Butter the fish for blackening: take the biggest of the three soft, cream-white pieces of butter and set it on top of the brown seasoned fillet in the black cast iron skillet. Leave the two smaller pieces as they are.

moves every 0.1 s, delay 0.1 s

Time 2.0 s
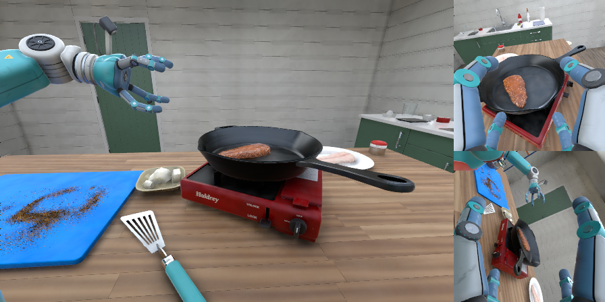C520 R556493247428506569564468570126t500427623i572500623m500572623r428500623e599531151 L464506363595527517531439427099t500556623i556500624m500444624r444500624e378516296

L489532527492484507500
L487533526492484507500
L486534524493484506500
L485536524493484507500
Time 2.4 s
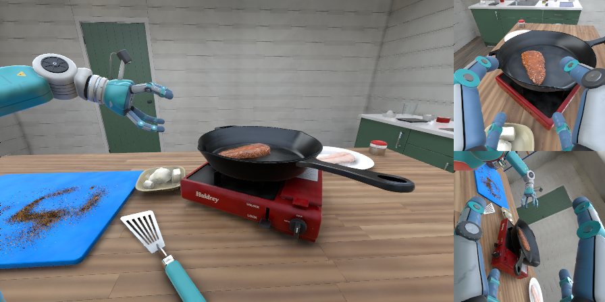C520 R556493247428506569564468570126t500427623i572500623m500572623r428500623e599531151 L458522375585539535552436444099t500556623i556500624m500443624r444500624e376513295

L485537524493484507500
L484538524494484507500
L484538521495485507500
L484536518495486507500
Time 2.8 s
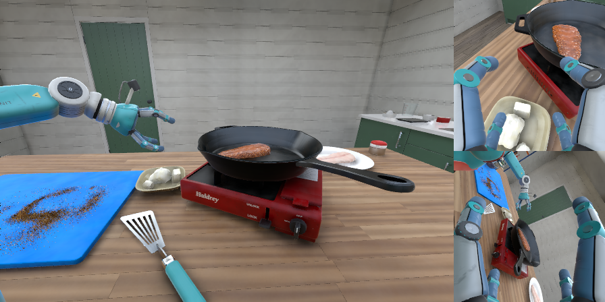C520 R556493247428506569564468570126t500427623i572500623m500572623r428500623e599531151 L452537384573550548568438462099t500556623i556500624m500443624r444500624e376511297

L485530515496487506500
L488524512498490505500
L492515508499494504500
L496506503
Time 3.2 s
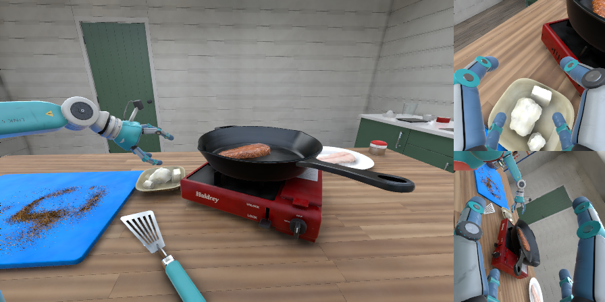C520 R556493247428506569564468570126t500427623i572500623m500572623r428500623e599531151 L447548390561557555577442475099t500556623i556500624m500443624r444500624e377511299

hold
hold
hold
hold
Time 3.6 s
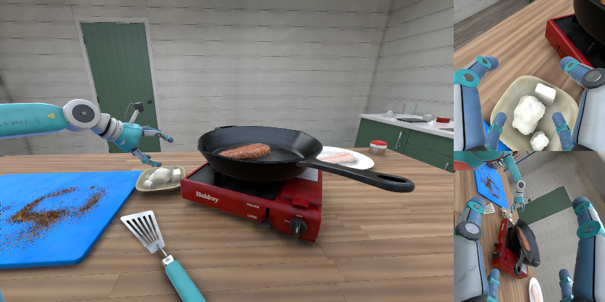C520 R556493247428506569564468570126t500427623i572500623m500572623r428500623e599531151 L446548390560557555578442475099t500556623i556500624m500443624r444500624e377511299

hold
L500498499
hold
hold
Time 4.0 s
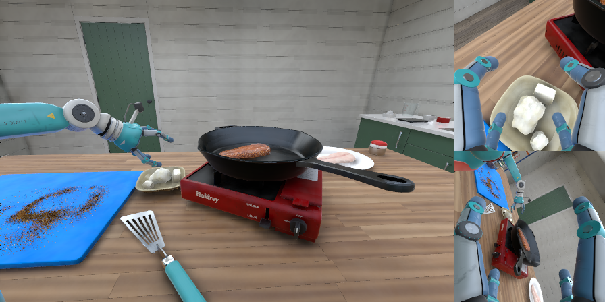C520 R556493247428506569564468570126t500427623i572500623m500572623r428500623e599531151 L446548390560557555578442475099t500556623i556500624m500443624r444500624e376511299

L500500501500499500500
L503508503500498500500t500504500i504500500m500496500r496500500
L506517505500497500500
L507521506499497500500
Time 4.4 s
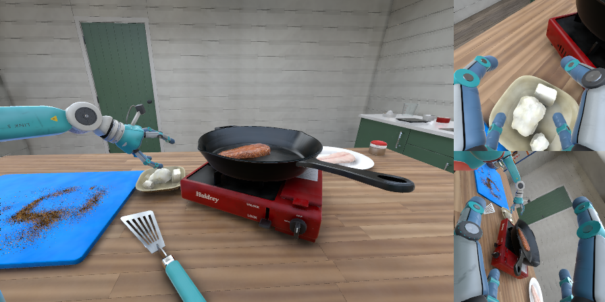C520 R556493247428506569564468570126t500427623i572500623m500572623r428500623e599531151 L448553392559557557578442478106t500560623i560500624m500440624r440500624e378513299

L506521506499498500500
L504519505500498500500t500501500
L503515503
L502512502
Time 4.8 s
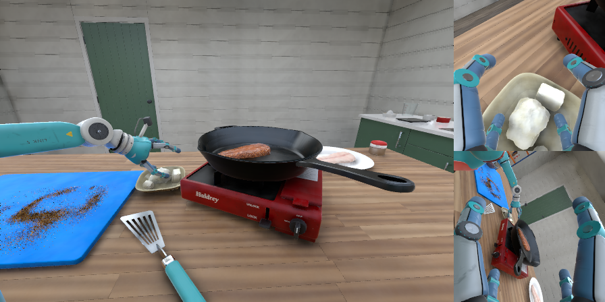C520 R556493247428506569564468570126t500427623i572500623m500572623r428500623e599531151 L450561393557558558579442480107t500561623i560500624m500440624r440500624e383518301

L501508502t500498500i498500500m500502500r502500500
L500505500t500492501i491500501m500509501r509500501
L499502499t500496500i498500500m500502500r502500500
L499501498t500495500i493500500m500507500r507500500
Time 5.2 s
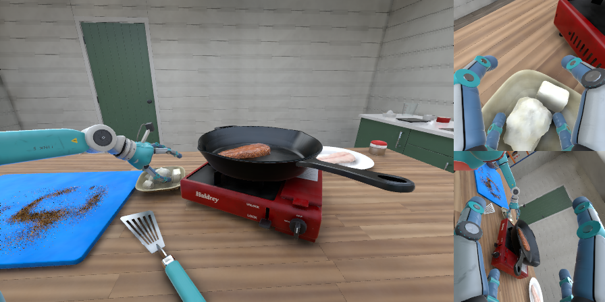C520 R556493247428506569564468570126t500427623i572500623m500572623r428500623e599531151 L450564394557558558579442480098t500555624i556500624m500444624r444500624e384520301

L499501499t500485500i478500499m500522499r522500499
L499501499t500499499i498500499m500502499r502500499
L499500499t500499500i496500500m500505500r506500500
L499500499t500491499i485500497m500521497r521500497
